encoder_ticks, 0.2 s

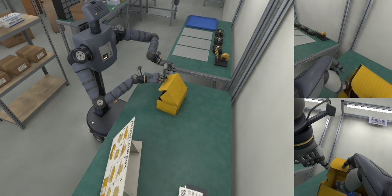R joints 39 17 -65 105 -33 -41 92, 570 112 966, 60 61 -52, 64 3 77, 27, tips 15 17 124, 15 74 125, 6 43 74, -10 40 66, -21 39 60. L joints 62 51 -74 122 12 -87 147, 594 208 969, 69 -36 -63, -48 -88 -2, 15, tips 15 -25 124, 15 -65 125, 7 -43 73, -10 -41 65, -21 -39 59. Torso joints 660. Base. Camera 960 -815 1797, -35 60 -72, 85 52 2
2492,2240,1314,3240,1670,1585,3097,27,15,17,124,15,74,125,6,43,74,-10,40,66,-21,39,60,2758,2633,1203,3440,2183,1063,3720,15,15,-25,124,15,-65,125,7,-43,73,-10,-41,65,-21,-39,59,660,0,0,2048

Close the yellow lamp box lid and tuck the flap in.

2493,2240,1314,3238,1673,1583,3096,26,15,17,124,14,73,125,6,44,73,-10,41,66,-21,40,59,2796,2696,1220,3434,2255,1178,3600,9,15,-32,123,16,-59,124,7,-43,72,-10,-41,64,-21,-39,58,660,0,0,2048
